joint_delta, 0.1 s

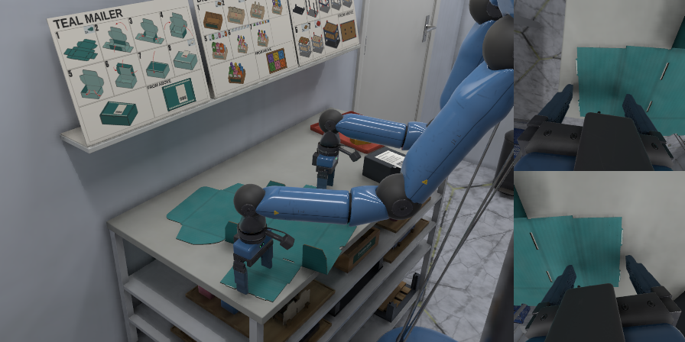R joints -3 3 93 4 -96 8, 460 -175 29, 0 8 -100, -6 -100 -8, 94. L joints 11 20 70 4 -93 -28, 547 290 29, -3 -7 -100, -29 -95 7, 94. Torso joints 769. Base. Camera 259 1201 840, 26 -84 -48, -95 -30 0

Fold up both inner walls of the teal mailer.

R495500479494521502500 L499500479499526493500
